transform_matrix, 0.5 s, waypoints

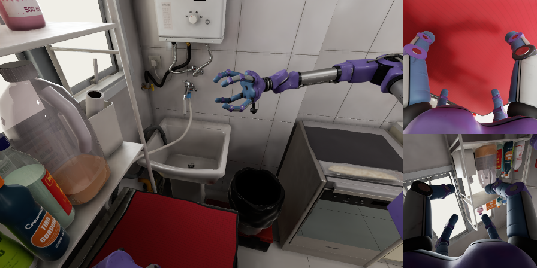R 678 -373 1309, 80 60 -5, -31 48 82, 99, tips 0 -59 179, 59 0 179, 0 59 179, -59 0 179. L 736 258 892, 0 0 -100, 0 -100 0, 195, tips 0 110 179, 110 0 179, 0 -110 179, -110 0 179. Camera 523 319 1626, 27 -76 -60, -94 -33 0
right matrix: -0.515 -0.305 0.801 0.678 0.641 0.483 0.596 -0.373 -0.569 0.820 -0.053 1.309; gripper: 0.099; thumb: 0.000 -0.059 0.179; index: 0.059 0.000 0.179; middle: 0.000 0.059 0.179; ring: -0.059 0.000 0.179
left matrix: 1.000 0.000 0.001 0.736 0.000 -1.000 0.000 0.258 0.001 0.000 -1.000 0.892; gripper: 0.195; thumb: 0.000 0.110 0.179; index: 0.110 0.000 0.179; middle: 0.000 -0.110 0.179; ring: -0.110 0.000 0.179

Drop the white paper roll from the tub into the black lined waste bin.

right matrix: -0.317 -0.313 0.895 0.681 0.783 0.445 0.434 -0.354 -0.534 0.839 0.104 1.306; thumb: 0.000 -0.059 0.178
left matrix: 1.000 0.000 0.001 0.736 0.000 -1.000 0.001 0.258 0.001 -0.001 -1.000 0.892
